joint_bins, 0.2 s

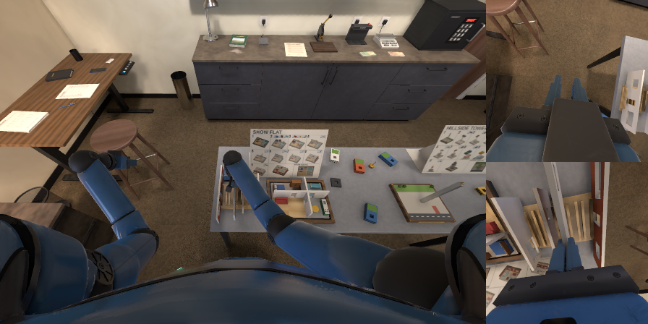R joints -31 23 72 -1 -95 32, 505 40 151, 1 -1 -100, 1 100 -1, 7. L joints 40 17 102 21 -93 -35, 535 500 302, 54 0 -84, -1 -100 0, 24. Torso joints 797. Base. Head 0 56. Camera 101 0 951, 56 0 -83, 0 -100 0

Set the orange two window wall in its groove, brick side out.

130 129 154 129 101 120 0 128 128 128 128 128 128 65 128 128 128 128 128 128
